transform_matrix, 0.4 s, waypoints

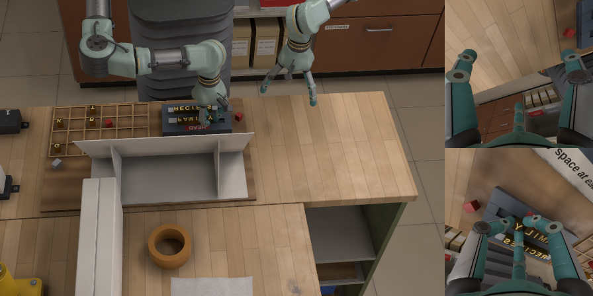R 441 27 896, 2 1 -100, -9 -100 -2, 16, tips 0 -16 147, 14 8 147, -14 8 146. L 443 261 990, 0 0 -100, 0 -100 0, 142, tips 0 82 147, 71 -41 147, -71 -41 147. Base. Camera 1572 -190 2214, -60 14 -78, 19 98 2
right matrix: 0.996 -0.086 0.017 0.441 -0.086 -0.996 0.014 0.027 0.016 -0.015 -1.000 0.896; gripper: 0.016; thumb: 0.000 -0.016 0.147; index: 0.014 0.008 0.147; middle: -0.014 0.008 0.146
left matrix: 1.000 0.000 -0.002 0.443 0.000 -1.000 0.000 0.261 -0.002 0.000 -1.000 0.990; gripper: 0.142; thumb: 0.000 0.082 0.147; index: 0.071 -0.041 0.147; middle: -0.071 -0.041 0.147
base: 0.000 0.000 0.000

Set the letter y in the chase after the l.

right matrix: 0.996 -0.086 0.017 0.441 -0.086 -0.996 0.014 0.025 0.016 -0.016 -1.000 0.896; gripper: 0.023; thumb: 0.000 -0.020 0.147; index: 0.018 0.010 0.147; middle: -0.016 0.010 0.147
